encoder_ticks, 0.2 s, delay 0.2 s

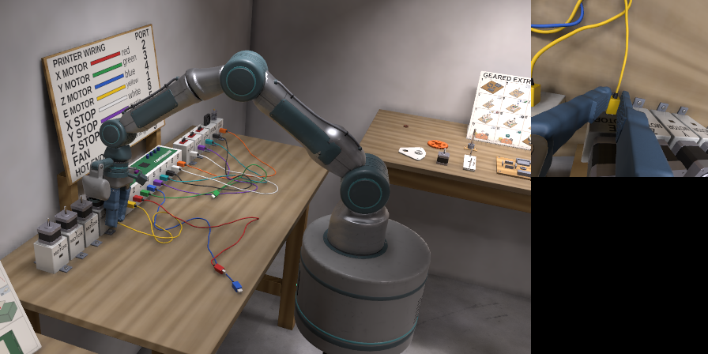R joints -11 47 79 15 53 2, 668 175 883, -1 21 -98, 1 98 21, 15. Torso joints 143. Base. Camera -114 1342 1701, 26 -86 -43, -94 -32 7
1924,2587,2942,2217,2655,2074,15,143,0,0,2048

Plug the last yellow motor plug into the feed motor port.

1927,2603,2913,2217,2659,2070,0,143,0,0,2048
